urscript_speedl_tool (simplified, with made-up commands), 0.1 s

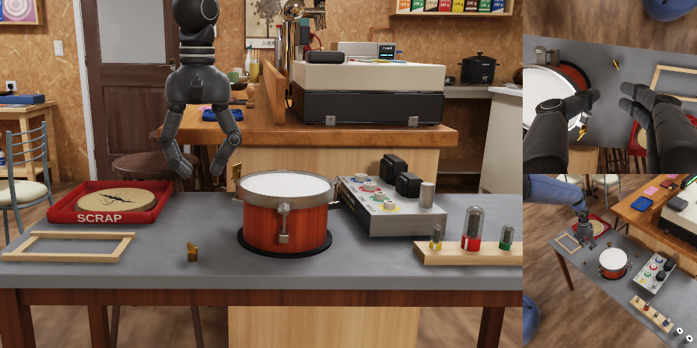R -107 200 768, 0 100 1, -100 0 -5, 31, tips 0 -27 176, 15 26 178, -15 26 178. Base. Camera 369, 0 27 96, 100 -1 0

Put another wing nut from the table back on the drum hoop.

speedl(in_tool([0.064, 0.030, 0.060, 0.02, -0.03, -0.77]), a=5)
rq_move(203)
set_thumb([0.000, 0.000, 0.000])
set_index([0.000, 0.000, 0.000])
set_middle([0.000, 0.000, 0.000])
set_base([0.000, 0.000, 0.00])
